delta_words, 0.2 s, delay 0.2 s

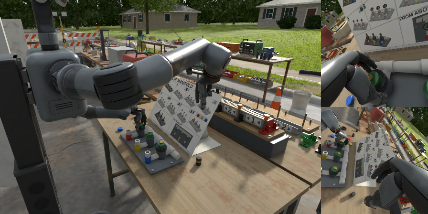R 163 296 743, 0 100 0, 1 0 100, 46, tips 17 16 124, 26 78 125, 6 78 125, -13 40 67. L -126 580 1078, 0 100 0, -34 0 -94, 69, tips 17 -4 124, 27 -90 125, 6 -90 125, -13 -41 67. Base. Camera 665, 0 39 92, 100 0 0

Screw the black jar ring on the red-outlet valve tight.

R right 0 open 1t500500500i500500500m500500500r500500500 L near 2 tipaway 0 close 13t500493500i500506500m500509500r500500500 B500500500
